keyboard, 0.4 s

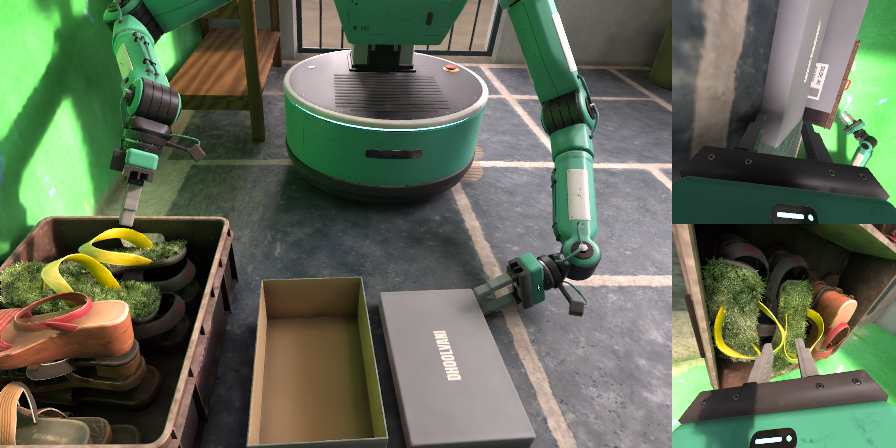R -363 482 627, -23 80 -56, 44 -43 -79, 32. L 316 667 612, -90 37 -22, -36 -93 -7, 52. Camera 709, 1 61 79, 100 -2 0

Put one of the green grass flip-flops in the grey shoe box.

L> d25 r13 w7
